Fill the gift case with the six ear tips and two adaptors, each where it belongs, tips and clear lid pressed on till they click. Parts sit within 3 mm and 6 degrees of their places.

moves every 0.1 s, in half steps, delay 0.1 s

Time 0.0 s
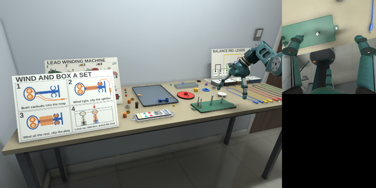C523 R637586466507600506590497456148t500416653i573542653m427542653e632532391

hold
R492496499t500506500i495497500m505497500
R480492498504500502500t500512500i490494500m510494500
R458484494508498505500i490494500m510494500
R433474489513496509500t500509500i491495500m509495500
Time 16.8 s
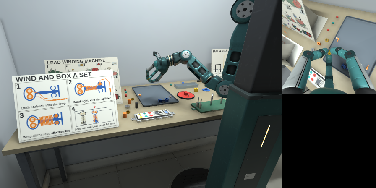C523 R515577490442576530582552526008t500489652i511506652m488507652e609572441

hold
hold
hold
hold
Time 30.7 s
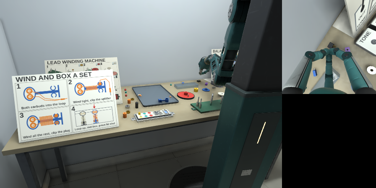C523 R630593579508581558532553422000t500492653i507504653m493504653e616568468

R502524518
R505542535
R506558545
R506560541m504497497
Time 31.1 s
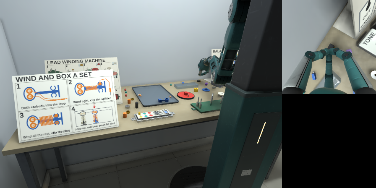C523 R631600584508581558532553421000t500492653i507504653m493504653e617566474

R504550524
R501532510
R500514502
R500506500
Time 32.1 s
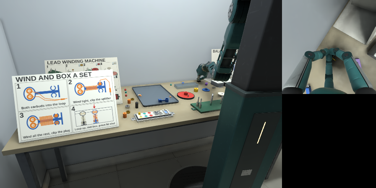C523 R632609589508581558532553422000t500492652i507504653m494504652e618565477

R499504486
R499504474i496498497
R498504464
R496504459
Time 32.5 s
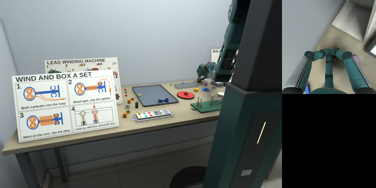C523 R632609584509581559532554422000t500492652i507504653m494504652e617567473

R498504460m503498498
R498504464
R497504468
R498502476
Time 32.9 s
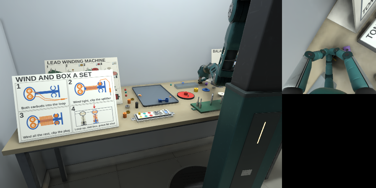C523 R631609578509581559532554422000t500492652i507504652m494504652e616569467

R499502486
hold
hold
hold
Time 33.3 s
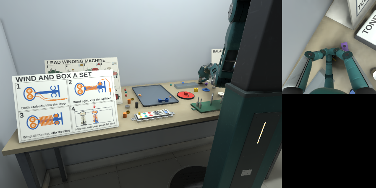C523 R631609575508581558532553422000t500492652i507504652m494504652e615570464

Rt500503498
hold
R500500500
R500494500
R500484500
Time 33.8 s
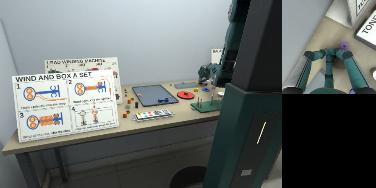C523 R631609575508581558532553421000t500492652i507504652m493504652e615570464

R500476500
R499472494504498498500t500500499i498499499m501499499
R497466486512498497500t500490500i508504500m491505500
R492468475519498496500t500480501i518510501m481511501
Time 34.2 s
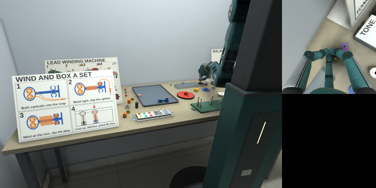C523 R631605575508580559532554422000t500492652i507504652m493504652e615570463

R488478463521496494500t500477501i520512501m479512501
R484488454517496494500t500485500i515509500
R486494454511496495500m493504500
R487498465t500499500i502501500
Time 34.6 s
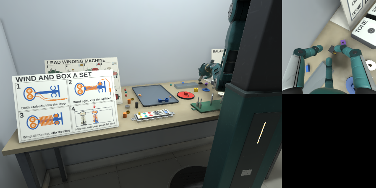C523 R629600568510572569536562430043t500469652i525514653m474515653e612572452

R492500479502498498500m501500499
R497500492t500501500
R498500498
Rt500501500
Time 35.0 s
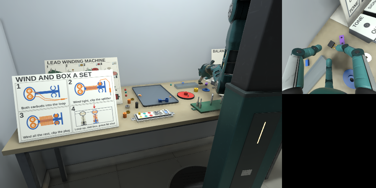C523 R627599563510570571538563433046t500469652i527515653m473515652e611572446

hold
Rt500501500i499499499m501499500
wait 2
R501502510492500501500
R504502520482498502500
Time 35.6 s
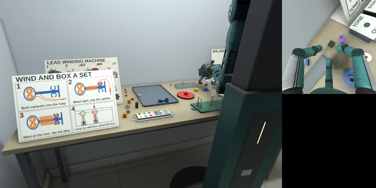C523 R627600563510571570538562431043t500470652i526515652m474515652e611572447

R505502529474498503500
R505504531467500505500
R503506530463500504500
R505504527461500504500
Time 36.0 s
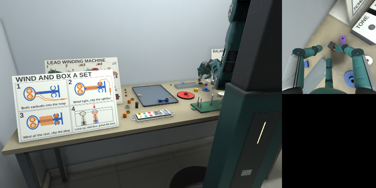C523 R627601568507583555537549421043t500470652i526515652m474515652e614571457

R506506525463500504500
R504508524463500504500
R504510524463500504500
R504510524463500504500
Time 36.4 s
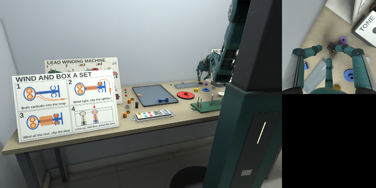C523 R628603573504596528536525410043t500470652i526515652m474515652e618564478

R502516522463500504500
R502522520465500505500
R503530514474500503500
R501534508484500502500
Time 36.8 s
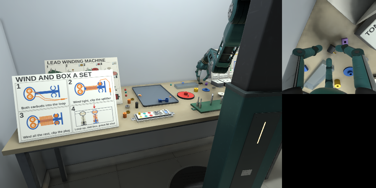C523 R629608577501600504535503407043t500470652i526515652m474515652e621555494

R500528502492498501500
R500514500
R502504500
hold
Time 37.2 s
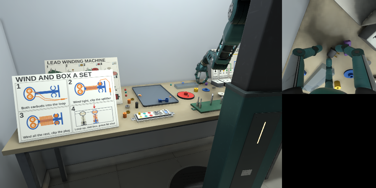C523 R629612577500600500536500407043t500470652i526515652m474515652e622553496

R500500500
Rt500502500i499499500m502499500
Rt500504500i497498500m503498500
Rt500504500
Rt500504500i497498500m503498500
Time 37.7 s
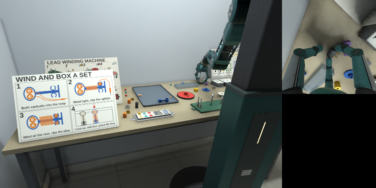C523 R629612577500600500536500407037t500473652i523514652m477513652e622553496

Rt500504500i497498500m503498500
Rt500504500i497498500m503498500
Rt500504500i497498500m503498500
Rt500504500i501500500m499500500
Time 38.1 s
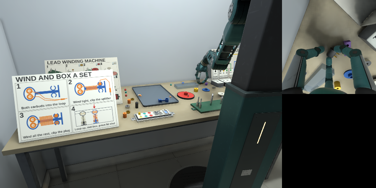C523 R629612577500600500536500407031t500478652i521512652m479512652e621553496

Rt500504500
Rt500504500
Rt500504500
Rt500504500
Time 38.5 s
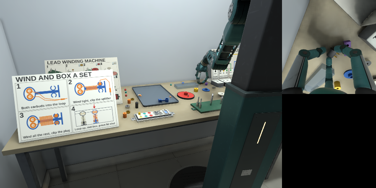C523 R629612577500600500536500407029t500483652i522513652m478513652e621553496

Rt500504500
Rt500504500
Rt500504500
Rt500504500
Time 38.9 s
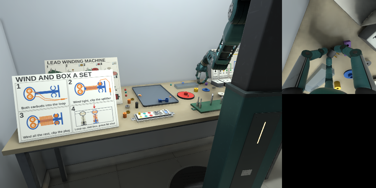C523 R629612577500600500536500407026t500487652i522513652m478513652e621553496

Rt500504500
Rt500504500
Rt500504500
Rt500505500
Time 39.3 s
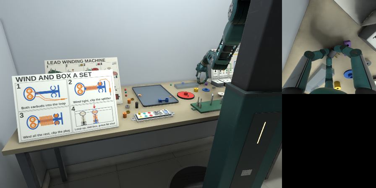C523 R629612577500600500536500407023t500492652i522513652m478513652e621553496

Rt500501499i497498499m503498499
Rt500502500i499499500m502499500
Ri496498500m504498500
Rt500502499i498499499m502499499
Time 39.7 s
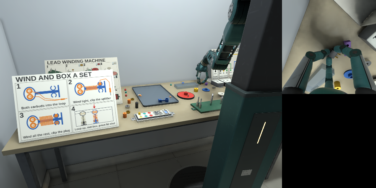C523 R629612577500600500536500407020t500495652i521512652m479512652e621553496

Rt500501499
hold
hold
hold
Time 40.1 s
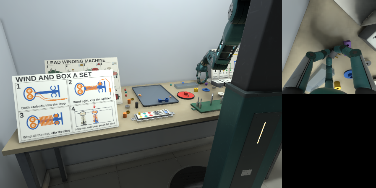C523 R629612577500600500536500407019t500495652i521512652m479512652e621553496

R500486500
R500468500
R500442500502496500500
R498418498504492500500
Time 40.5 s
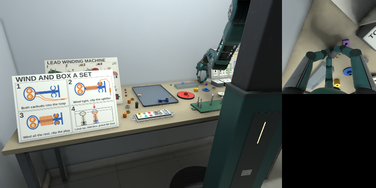C523 R629606577500600501537501407019t500495652i521512652m479512652e622553496

R491402491508488499500
R480398482510486499500
R461408466510484499500
R446420452510482499500
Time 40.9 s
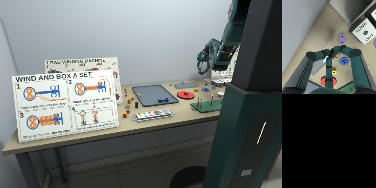C523 R625585574500600509546508412019t500495652i521512652m479512652e621555493

R432442441510480497500
R422462434510478499500
R417482427510478501500
R415492425508476501500
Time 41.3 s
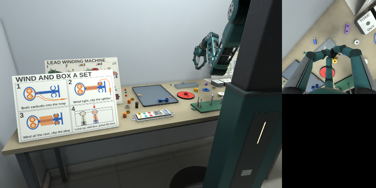C523 R610576561500598518559514420019t500495652i521512652m479512652e615562484

R415500425506476501500
R415502427506474501500
R415502427504474502500
R415500427502474502500
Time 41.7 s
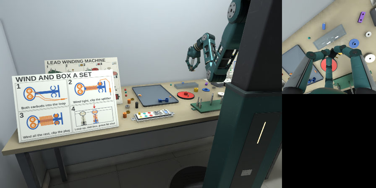C523 R592575545496597522572518433019t500495652i521512652m479512652e609567472

R417500425500474502500
R419500426498472500500
R421502424496472500500
R423502422494472501500
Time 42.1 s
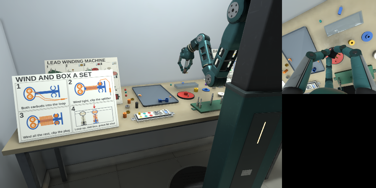C523 R574575530492597521584518449019t500495652i521512652m479512652e605570464

R428500418494472501500
R432500417496472500500
R435500411496472500500
R437500409494472501500
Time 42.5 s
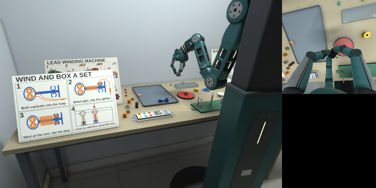C523 R559576512489598516593516466019t500495652i521512652m479512652e603571457

R441500408494472501500
R445500406494472501500
R447500404492474499500
R447500404490474499500
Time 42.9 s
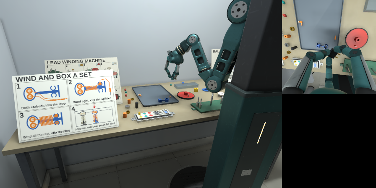C523 R549576494487598511597515482019t500495652i521512652m479512652e602571453

R447500404488474501500
R447500404488474501500
R447500404488476499500
R447502404488476499500
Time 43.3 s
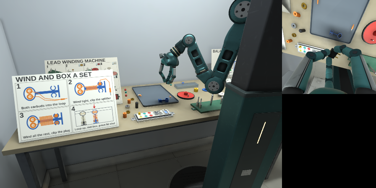C523 R538576474487599501599513500019t500495652i521512652m479512652e599571450

R447510404490478499500
R449520406490480499500
R452540415492480499500
R459562428492482499500
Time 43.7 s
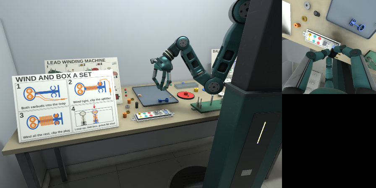C523 R526580451489599493598512516019t500495652i521512652m479512652e595571447

R471584447494484499500
R481594468494486499500
R491586487496490502500
R498570498498494502500
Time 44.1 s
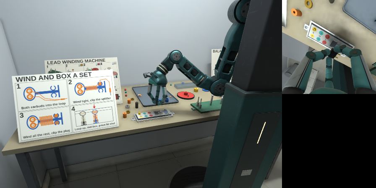C523 R521598443492599488596511526019t500495652i521512652m479512652e601572444

R500546502
R500524502
hold
hold
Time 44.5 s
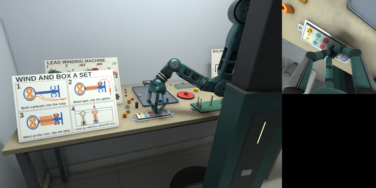C523 R521604443491599488596512527019t500495652i521512652m479512652e604572444

R500500502
hold
hold
Ri498500500
hold
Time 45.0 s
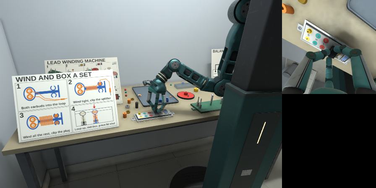C523 R521604443491599488596512527019t500495652i521512652m479512652e604572444

hold
R498502502
R498504502i498499499
R500506502
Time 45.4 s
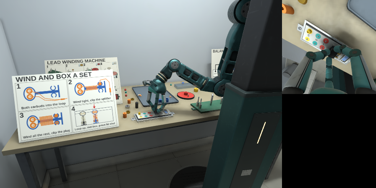C523 R521605444491599488596512527019t500495652i521512652m479512652e604572444

R500506502
R500506500
R500504500
R500502502
